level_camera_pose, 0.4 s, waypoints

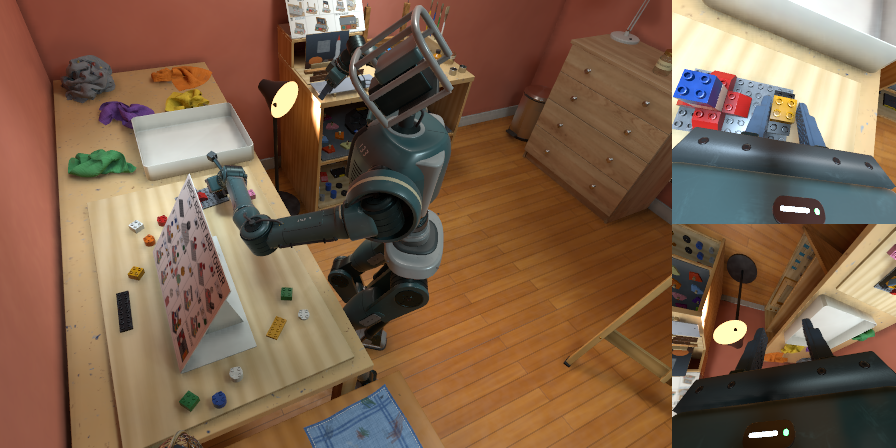R 19 749 1404, -44 88 20, -42 0 -91, 50. L -332 978 1142, -40 69 60, 83 0 55, 36. Base. Camera 1037, 5 71 71, 100 -7 0
R505687601456588520458500409050 L417745535460569560583500555036 B500500500

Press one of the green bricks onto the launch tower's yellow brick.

L397720523470584546580496559050
